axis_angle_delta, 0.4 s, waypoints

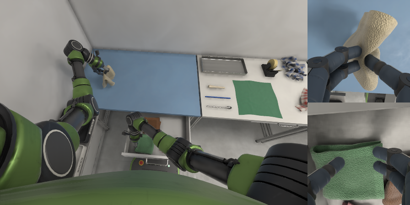R 282 144 727, 0 -1 -100, 100 4 0, 40, tips 0 -29 146, 12 28 147, -12 28 147. L 654 411 969, 17 0 -98, 1 -100 0, 1, tips 0 15 144, 12 -4 146, -12 -3 145. Base. Head 6 63. Camera 97 9 1692, 45 4 -89, 10 -99 0

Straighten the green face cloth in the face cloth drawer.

right position: -0.6 -0.2 -3.6; rotation: 0.09 -0.10 0.99 3.3; gripper: 4.0; thumb: 0.0 0.0 0.0; index: 0.0 0.0 0.0; middle: 0.0 0.0 0.0
left position: 0.0 0.0 0.0; gripper: 0.0; thumb: 0.0 -2.9 -1.6; index: 0.0 2.3 -1.3; middle: 0.0 2.2 -1.2
base: 0.0 0.0 0.0
head: 0.1 0.0
